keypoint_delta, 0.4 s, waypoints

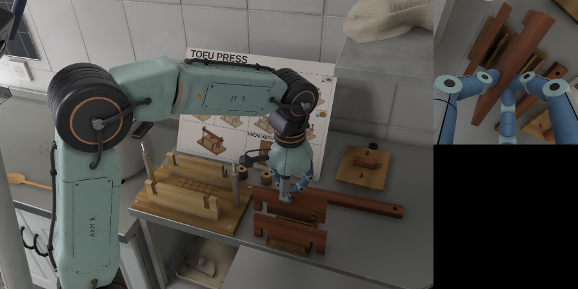R 99 651 627, 1 100 0, 33 -1 94, 6, tips 0 -15 145, 5 7 142, -5 7 142. Base. Camera 774, -5 63 78, 100 9 0

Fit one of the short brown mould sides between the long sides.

R414414532521498481497501503t500525484i479484480m522484480 B500500500
